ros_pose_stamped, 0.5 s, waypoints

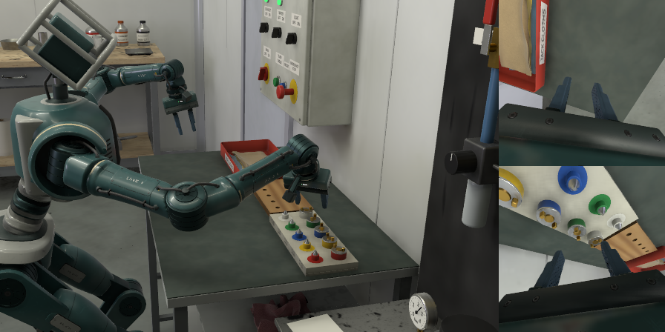R 638 -246 98, 32 45 -83, -82 58 0, 61. L 402 334 142, 21 0 -98, -98 0 -21, 35. Base. Camera 138 -1499 679, 24 91 -34, 97 -25 1
right_pose: {position: {x: 0.6382, y: -0.2462, z: 0.0983}, orientation: {x: -0.440, y: 0.850, z: 0.131, w: 0.256}}
right_gripper: {position: 0.0612}
left_pose: {position: {x: 0.4022, y: 0.3335, z: 0.1424}, orientation: {x: -0.704, y: 0.703, z: -0.072, w: 0.076}}
left_gripper: {position: 0.0354}
base: {forward: 0.0000, left: 0.0000, turn_left: 0.000}

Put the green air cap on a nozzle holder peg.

right_pose: {position: {x: 0.5917, y: -0.2577, z: 0.1327}, orientation: {x: -0.323, y: 0.913, z: 0.083, w: 0.234}}
right_gripper: {position: 0.1097}
left_pose: {position: {x: 0.4022, y: 0.3330, z: 0.1427}, orientation: {x: -0.703, y: 0.702, z: -0.077, w: 0.076}}
left_gripper: {position: 0.0979}
base: {forward: -0.0001, left: 0.0003, turn_left: 0.000}
